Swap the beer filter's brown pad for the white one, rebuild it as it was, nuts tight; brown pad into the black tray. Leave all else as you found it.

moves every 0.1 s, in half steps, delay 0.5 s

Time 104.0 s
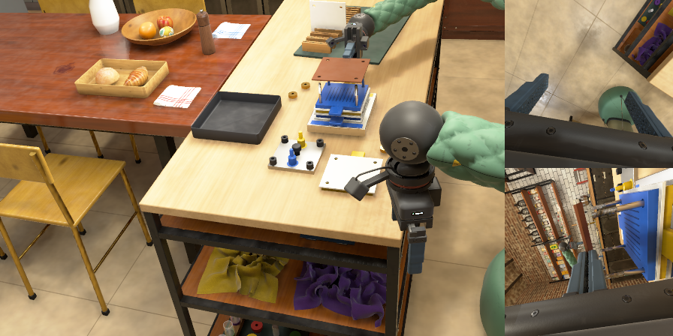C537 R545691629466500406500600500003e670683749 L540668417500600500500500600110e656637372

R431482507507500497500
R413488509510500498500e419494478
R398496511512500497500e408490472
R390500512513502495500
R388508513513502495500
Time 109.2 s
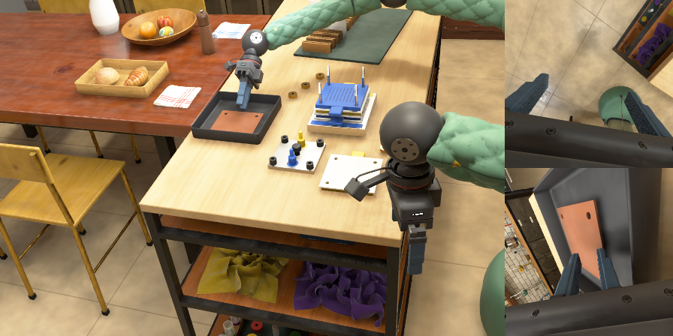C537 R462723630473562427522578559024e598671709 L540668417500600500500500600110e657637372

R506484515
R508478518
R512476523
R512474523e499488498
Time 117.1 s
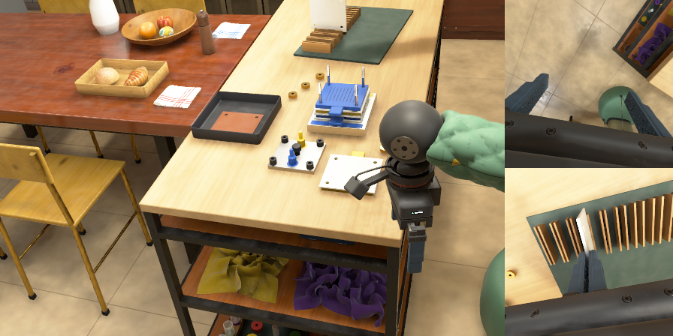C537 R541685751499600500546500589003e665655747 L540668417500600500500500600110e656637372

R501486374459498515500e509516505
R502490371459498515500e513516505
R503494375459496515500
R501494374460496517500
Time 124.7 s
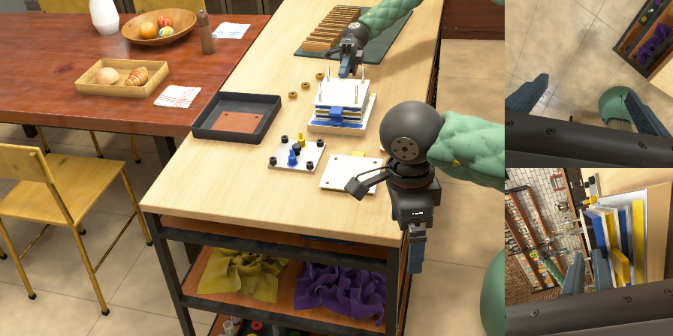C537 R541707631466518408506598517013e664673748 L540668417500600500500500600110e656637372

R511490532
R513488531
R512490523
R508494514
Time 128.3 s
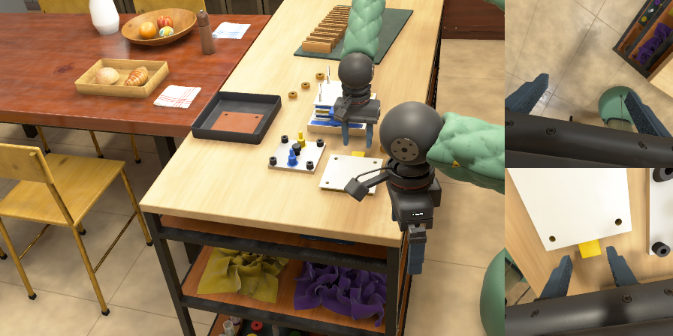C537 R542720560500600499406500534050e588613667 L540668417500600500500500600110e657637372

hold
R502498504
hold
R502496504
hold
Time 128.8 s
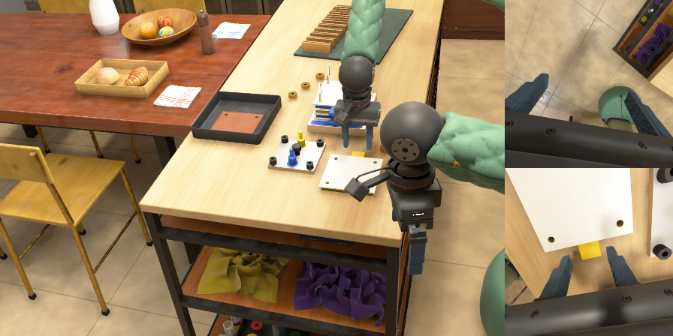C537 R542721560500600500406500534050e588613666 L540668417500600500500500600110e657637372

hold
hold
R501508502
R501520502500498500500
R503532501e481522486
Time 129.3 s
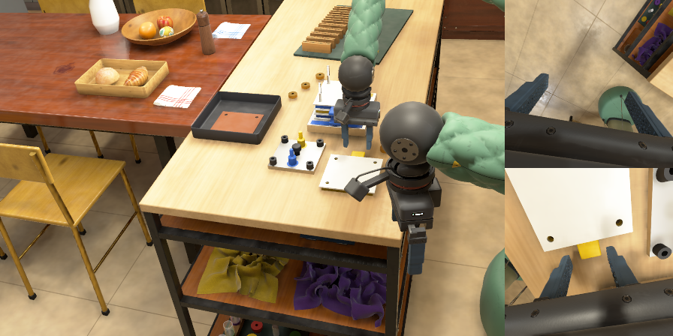C537 R542720560500600500406500534050e588613666 L540668417500600500500500600110e656637372

R503538501e480522484
R503532501e481522486
R502520504e485518489
hold
R503500501
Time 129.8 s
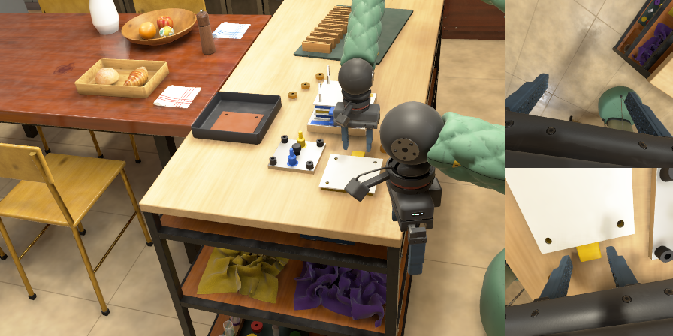C537 R542723560500600501406500533050e587614666 L540668417500600500500500600110e656637372

hold
hold
R501498502500500500460
R501498502500500500460
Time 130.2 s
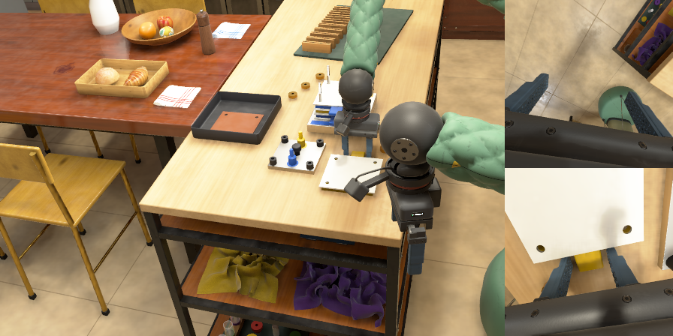C537 R542730560500600501406500533050e585617665 L540668417500600500500500600110e657637372

R503498501498500501460
R503496501498500501460
R503496501500500500490
R501496502500500500490
R501496502500500500490
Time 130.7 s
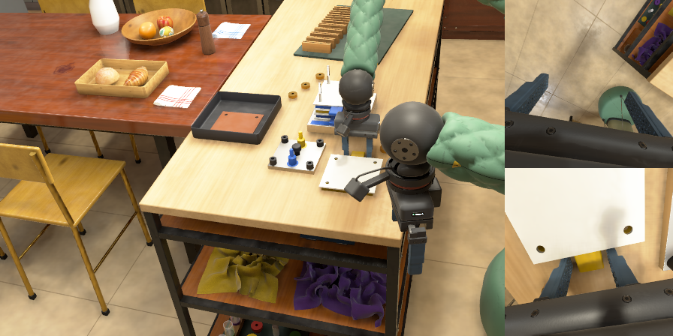C537 R542730560500600501406500533050e585617665 L540668417500600500500500600110e657637372

hold
hold
hold
hold
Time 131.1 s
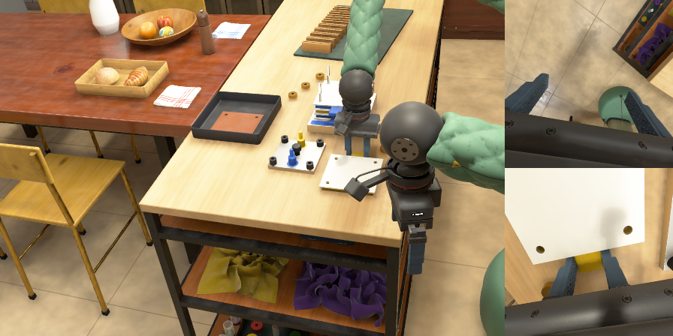C537 R542730560500600501406500533036e585617665 L540668417500600500500500600110e657637372

R503494501
R503488501
R503480501498500501500
R502472504
R502464506
R503456507
R502450510e510486504
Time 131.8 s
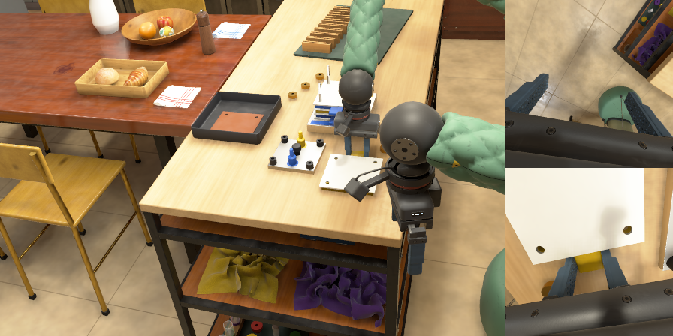C537 R542729560500600501406500533036e585617664 L540668417500600500500500600110e657637372

R501444513
R503444516
R503444523
R504450529
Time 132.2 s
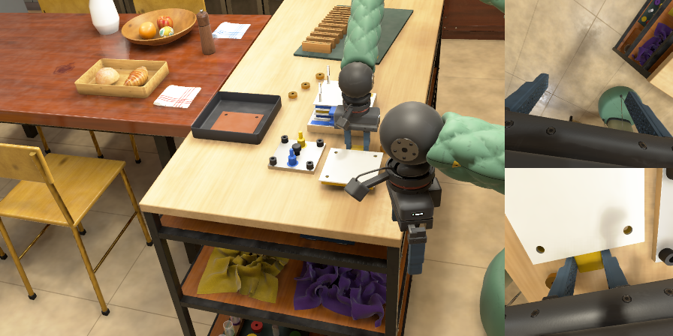C537 R542723561500600501406500533036e587614667 L540668417500600500500500600110e657637372

R503452533
R504454535e518492523
R503456538e519492524
R504458540e520496526
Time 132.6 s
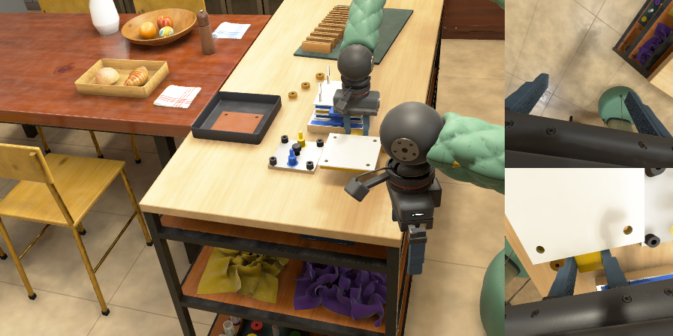C537 R542712564500600500406500533036e592610671 L540668417500600500500500600110e657637372

R505462543e520500531
R505464548e520502533
R503466549e520504533
R504470550e520506533
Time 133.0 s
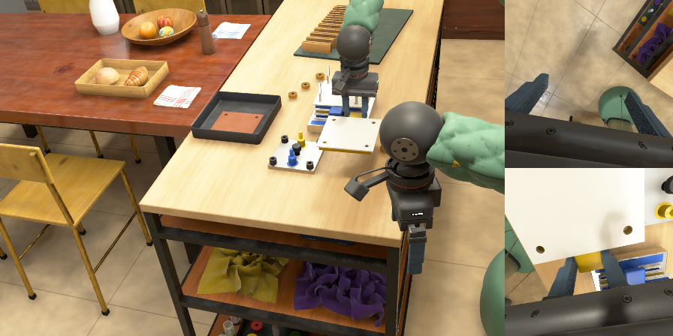C537 R542703571500600500406500533036e598607678 L540668417500600500500500600110e657637372

R505472552e520506533
R505474552e520508533
R505476552e520510533
R506478554e520512533
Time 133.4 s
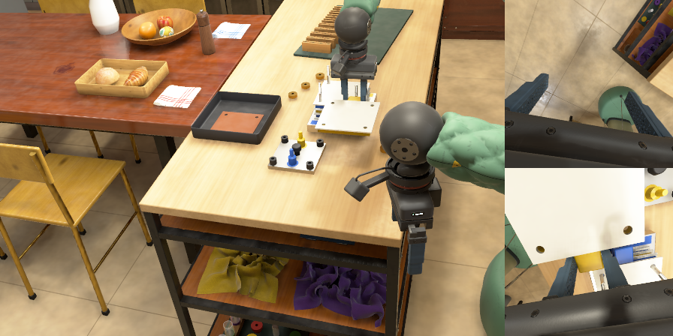C537 R543697579500600500406500533036e603606684 L540668417500600500500500600110e657637372

R506478554e520512533
R506482554e522514532
R506484554e521514530
R506486554e520516531
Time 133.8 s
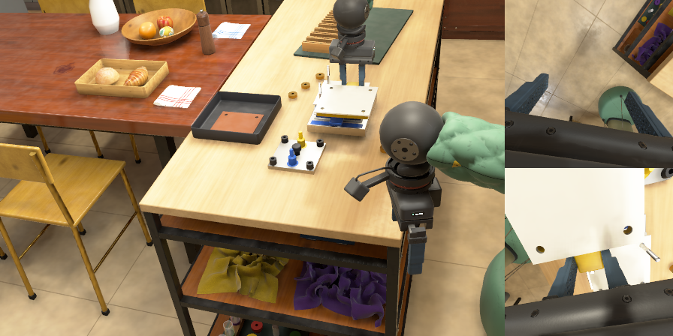C537 R544691591500600500406500533036e611607695 L540668417500600500500500600110e657637372

R505488557e520516531
R505492557e520518531
R505492557e519520529
R505494557
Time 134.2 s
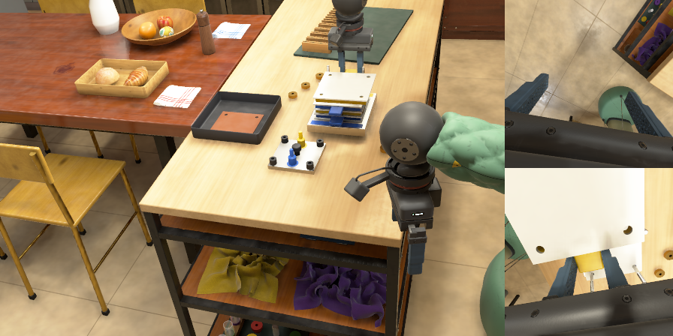C537 R544688601500600500406500533036e617608701 L540668417500600500500500600110e657637372

R505498557e515540535
R505502557e510554539
R506506554498502501500
R506508550
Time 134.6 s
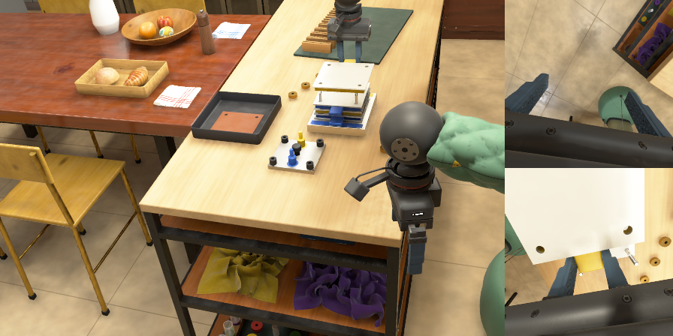C537 R545686614500600500406500533036e625612711 L540668417500600500500500600110e657637372

R504510540
R504514529
R503514518
R503512512
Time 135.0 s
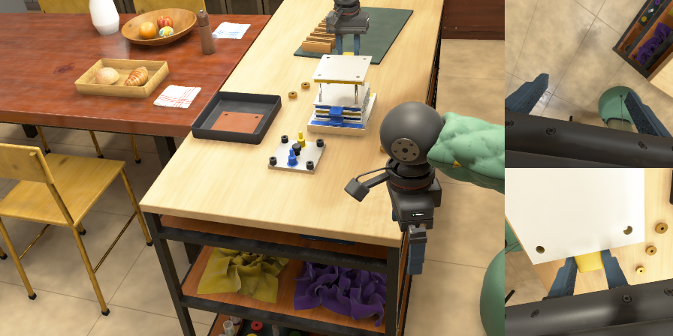C537 R546687626500600500406500534036e630621720 L540668417500600500500500600110e656637372

R502508506
hold
hold
hold
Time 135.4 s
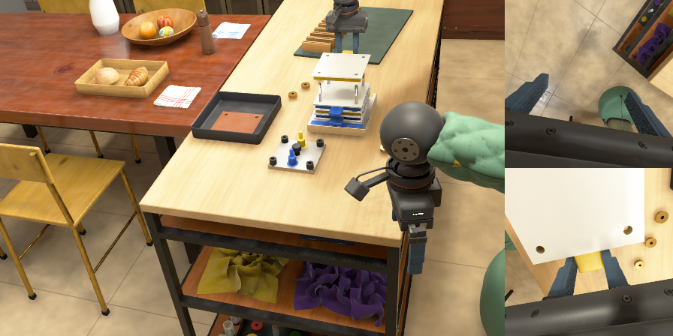C537 R546691632500600500406500534036e633625724 L540668417500600500500500600110e657637372

hold
hold
R502500504
R502504504
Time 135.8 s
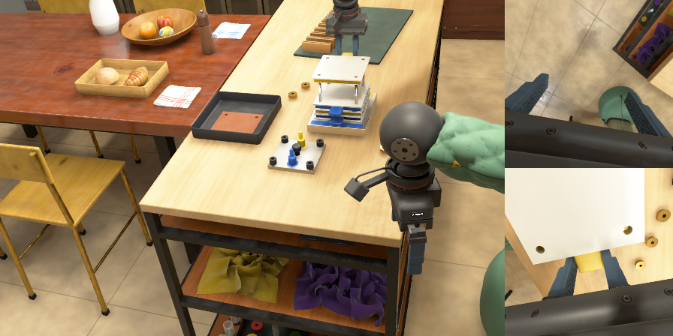C537 R546692633500600500406500534036e633625725 L540668417500600500500500600110e656637372

R501506502
R501506502
R503504501
R503504501
R503504501
R501504502
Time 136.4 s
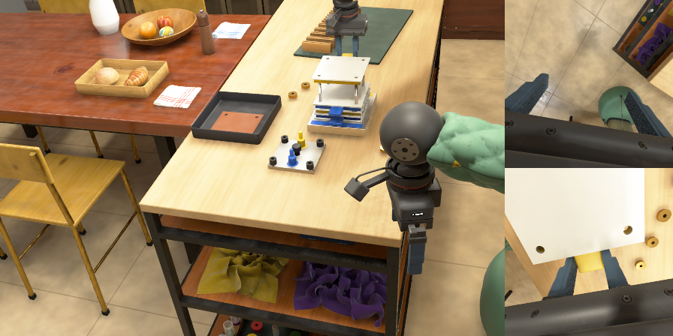C537 R546693633500600500406500534036e633626725 L540668417500600500500500600110e656637372

R502504504
R502504504
R503502501
hold
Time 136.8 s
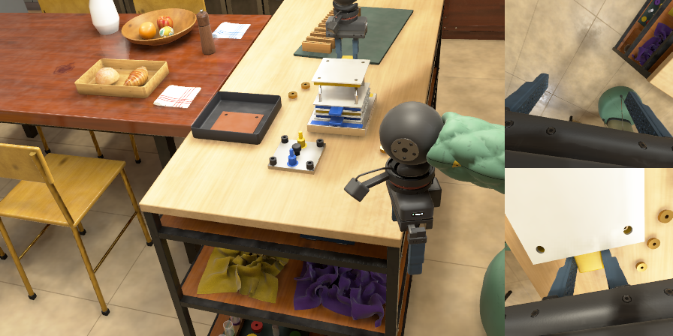C537 R546695633500600500406500534036e633627725 L540668417500600500500500600110e657637372

hold
hold
R501500502
R502504504
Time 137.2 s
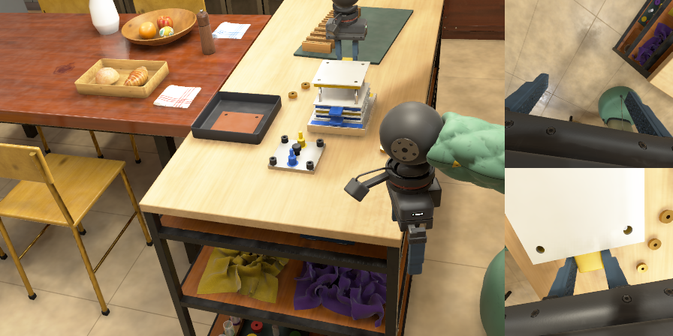C537 R546696633500600500406500534036e633627725 L540668417500600500500500600110e657637372

R503510503e490496491
R503516501e486502493
R502522499e480524498
R503528501e481542506
R502532504e481536502
R502530504e484522498
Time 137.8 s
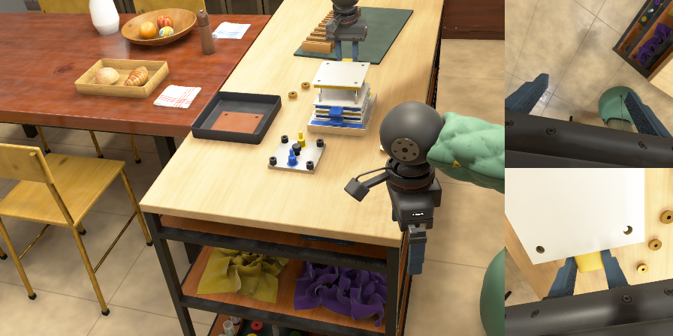C537 R546697633500600500406500534036e632627725 L540668417500600500500500600110e657637372

R503526501e485512496
R503518501e487508495
R503512501e487508495
R503506501e486508493
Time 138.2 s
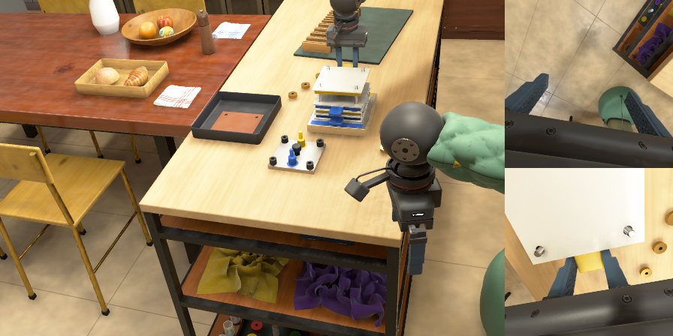C537 R546703633500600500406500534036e631633726 L540668417500600500500500600110e656637372

hold
R503498501
hold
hold
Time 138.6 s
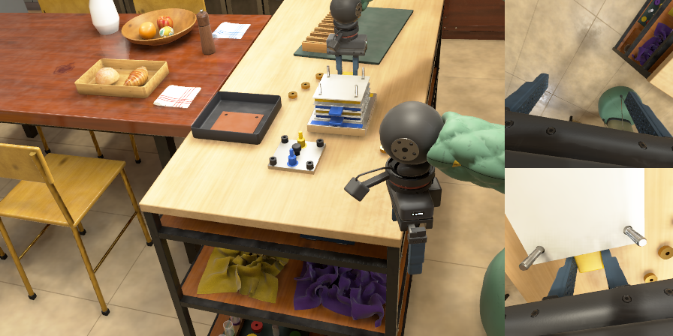C537 R546709633500600500406500534036e630634726 L540668417500600500500500600110e657637372

R503500501500500500515
hold
hold
R501498502500500500500
R501494502
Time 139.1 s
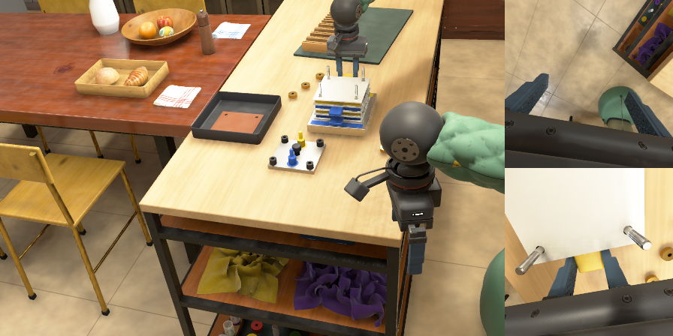C537 R546710633500600500406500534036e630635727 L540668417500600500500500600110e657637372

R501488502
R503474501
R503458501500502500500
R498436494500506500500
R488414481500512500500e484460472
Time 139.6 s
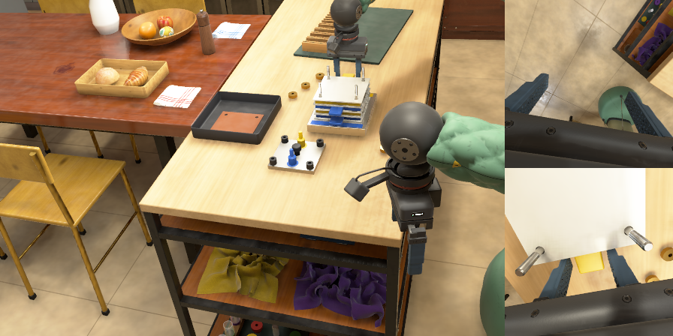C537 R546710633500600500406500534051e629635726 L540668417500600500500500600110e657637372

R472412460500516500500e465448454
R457432436500518500500e441448434
R446462419500518500500e423458422
R438490411500518500500e416468414
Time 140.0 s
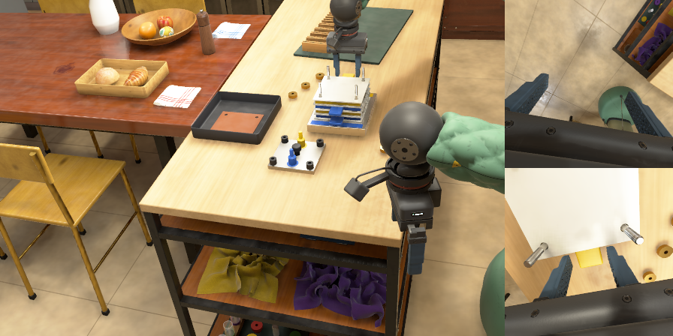C537 R546704633500600500406500535051e630633726 L540668417500600500500500600110e657637372

R437510409500518500500e411480409
R440520410499516503500e414492411
R440528410499516503500e415498408
R441536412499518503500e418504405
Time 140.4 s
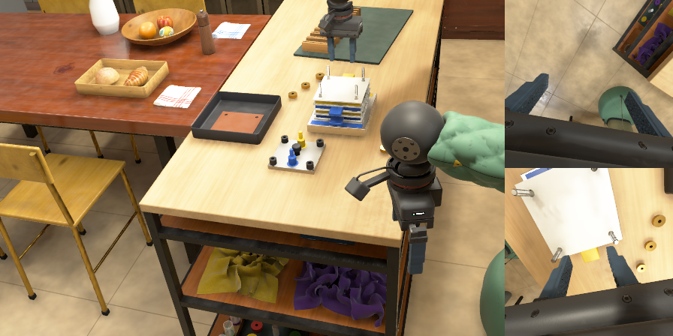C537 R540689624500600500410500544051e624624718 L540668417500600500500500600110e657637372

R442544414498518501500e420512404
R442548416498518501500
R444550420499518503500
R447554422501518502500
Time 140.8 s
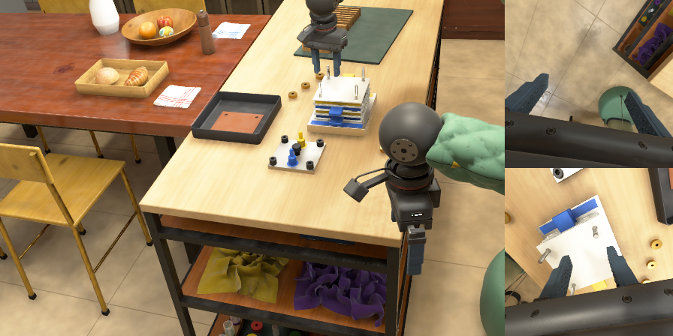C537 R525691603500600501417500556051e605618696 L540668417500600500500500600110e656637372

R456552432500514500500
R464546446498512501500
R476536465499510503500e466524447
R487526479499506503500
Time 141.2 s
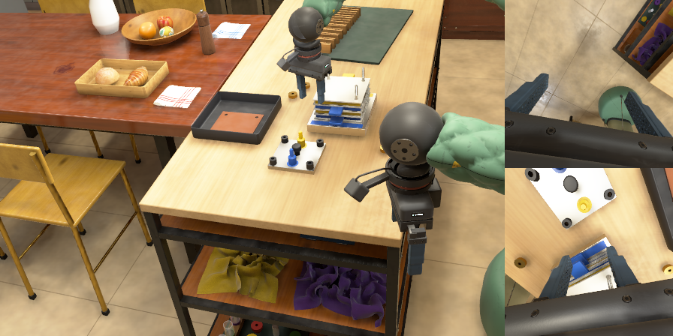C537 R512700584501600500426500567051e590620678 L540668417500600500500500600110e657637372

R494512492
R499504498500502500500
hold
hold
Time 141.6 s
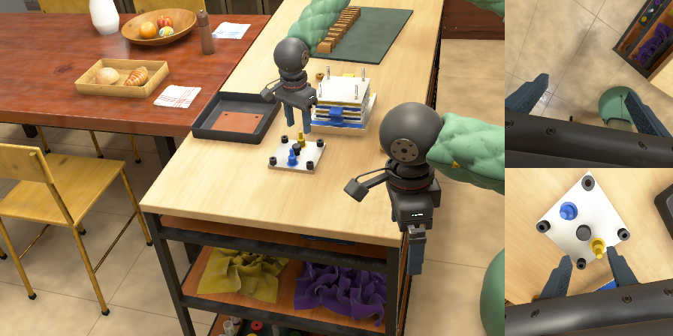C537 R503712570501600500433500575051e581625664 L540668417500600500500500600110e657637372

hold
R503504503
R503510503
R503522501498502501500
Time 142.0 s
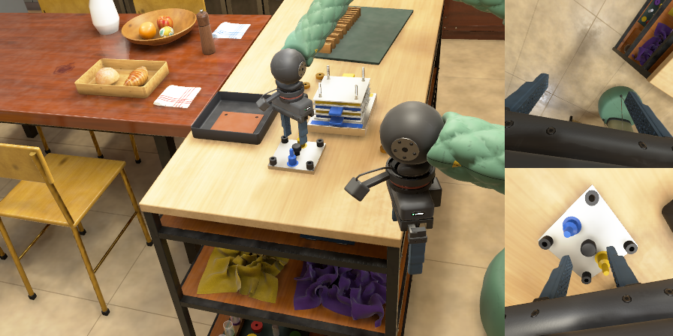C537 R501715568500600500435500576051e580626663 L540668417500600500500500600110e657637372

R503532501498504501500
R503536501
R501530502
R501520502
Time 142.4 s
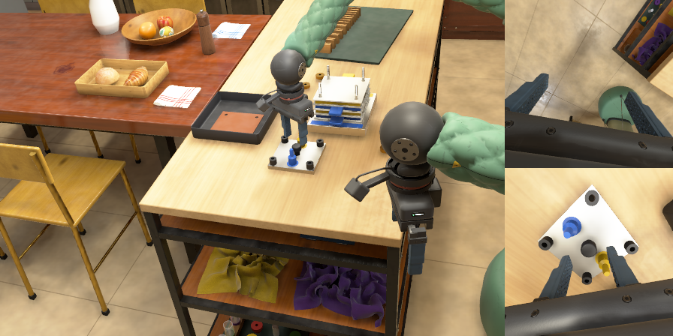C537 R502716568500600500435500576051e580626663 L540668417500600500500500600110e657637372

R503512501
hold
hold
hold
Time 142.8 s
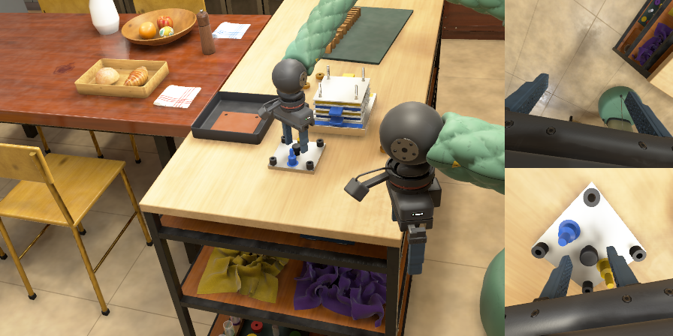C537 R502723568500600500436500577051e578630663 L540668417500600500500500600110e657637372

R502498504500500500460
R502498504500500500460
R501496502500500500460
R503496501500500500475
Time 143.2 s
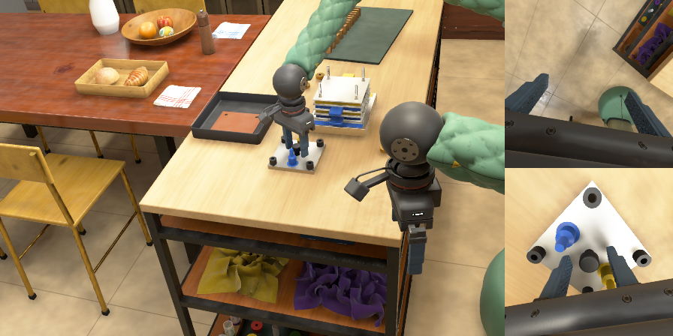C537 R502725568500600500436500577051e578631663 L540668417500600500500500600110e657637372

hold
hold
hold
hold
R503492501
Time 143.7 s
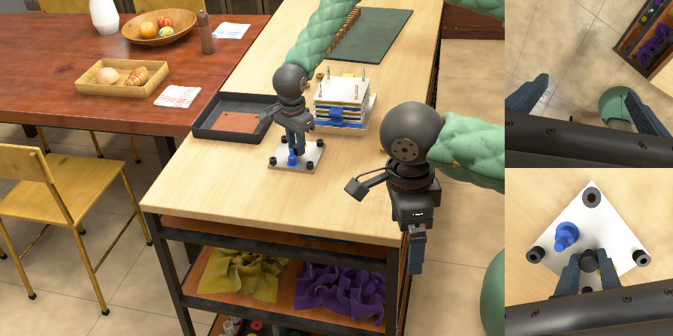C537 R502725568500600500436500577025e578631663 L540668417500600500500500600110e657637372

R503488501
R501478502
R502468504
R504460505e500488489
R506450504
R507442506
R508442509
R510440513
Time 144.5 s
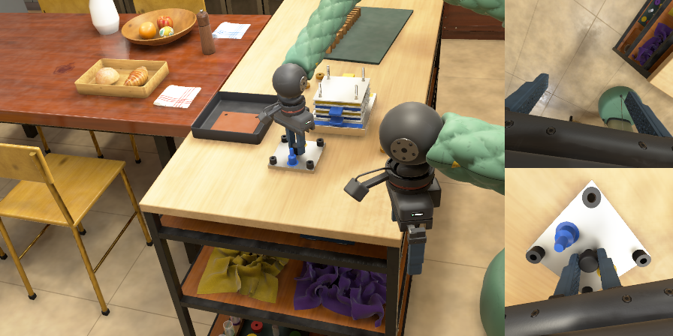C537 R501723568501600500436500577025e578630663 L540668417500600500500500600110e657637372

R512440517
R515444520
R518446521
R522448526e515482511
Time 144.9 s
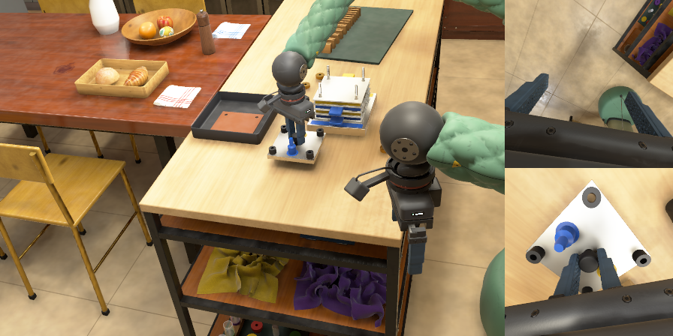C537 R503714569500600500436500577025e581625664 L540668417500600500500500600110e657637372

R525452528
R527452532
R527456532500498500500
R527458534
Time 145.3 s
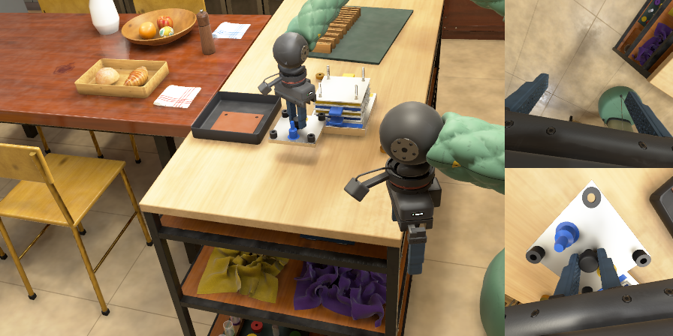C537 R505703572500600500436500577025e585620669 L540668417500600500500500600110e657637372

R530462535
R534464538
R532466539
R532470541e522492526
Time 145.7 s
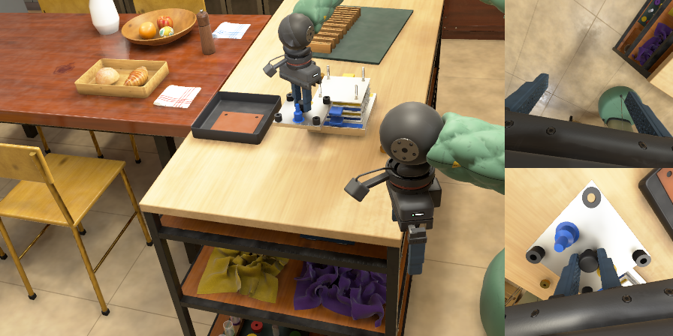C537 R510694578500600500436500577025e591615675 L540668417500600500500500600110e657637372

R534472540
R535474542
R535480542
R536482543
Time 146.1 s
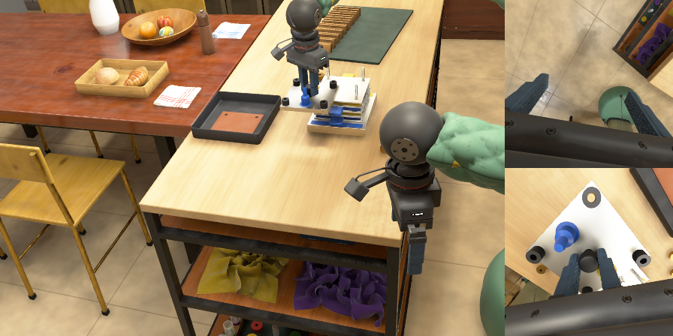C537 R516687585500600500436500577025e598613683 L540668417500600500500500600110e657637372

R539486544
R536488543
R536490543500498500500e524506531
R536496543e524508531
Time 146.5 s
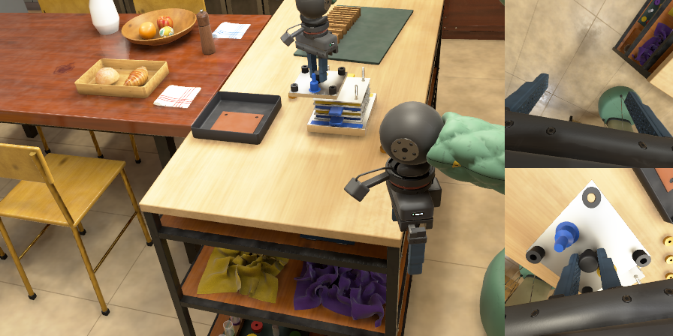C537 R523683594500600500436500577025e605612692 L540668417500600500500500600110e657637372

R536500543e524512531
R532506539e518514527
R527510532e514514522
R520514522
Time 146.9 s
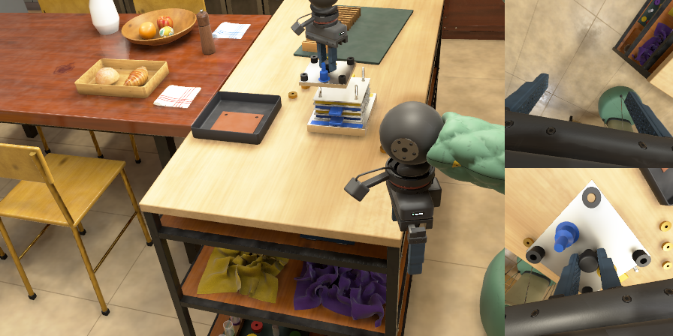C537 R530681602500600500436500577025e612613701 L540668417500600500500500600110e657637372

R513514514
R508508508
R504504505
hold
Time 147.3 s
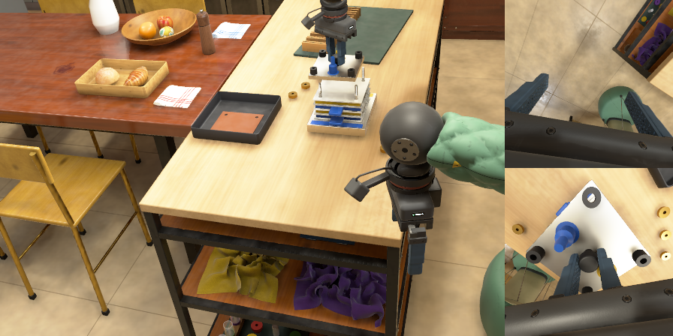C537 R537683611500600500435500576025e619615708 L540668417500600500500500600110e657637372

hold
hold
hold
hold
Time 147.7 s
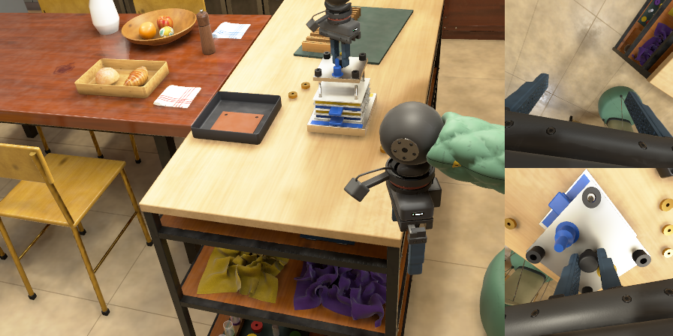C537 R539686613500600500435500576025e620617710 L540668417500600500500500600110e657637372

R503498503
R503504503
R503504503
R503502501
R503502501
R503504501
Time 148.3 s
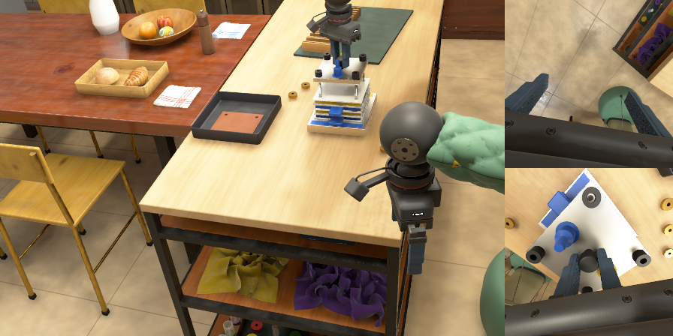C537 R539687613500600500435500576025e620617710 L540668417500600500500500600110e657637372

R502506504
R502506504
R503504501
R503504501
